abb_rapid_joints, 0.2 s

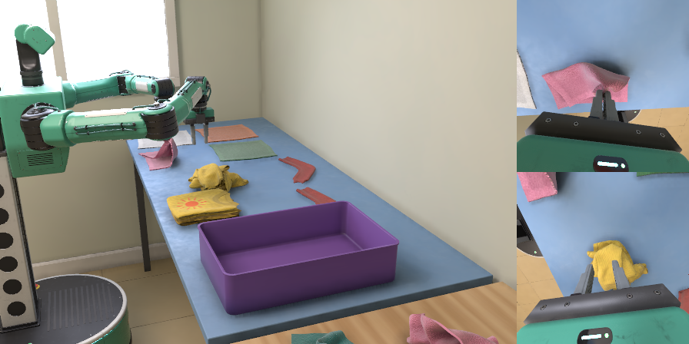R joints 96 31 -87 93 95 -96 -27, 615 -125 154, 0 0 -100, 100 -1 0, 35. L joints 89 35 -84 110 92 -96 61, 526 114 113, -1 0 -100, -25 -97 0, 3. Torso joints 528. Base. Camera 187 -2062 740, 30 89 -34, 94 -33 -2
T_ROB_R: MoveAbsJ [95.8,31.3,-86.8,93.2,94.9,-95.9,-27.3], vmax, fine, tool0;
T_ROB_R: g_MoveTo 35.1;
T_ROB_L: MoveAbsJ [89.4,35.1,-83.9,110.3,91.6,-95.9,60.8], vmax, fine, tool0;
T_ROB_L: g_MoveTo 3.5;
Set_torso [528.4];
Set_base [0.0,0.0,0.0];

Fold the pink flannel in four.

T_ROB_L: MoveAbsJ [89.3,33.6,-83.9,109.9,91.3,-95.7,68.9], vmax, fine, tool0;
T_ROB_L: g_MoveTo 0.0;
Set_base [0.1,0.2,0.0];
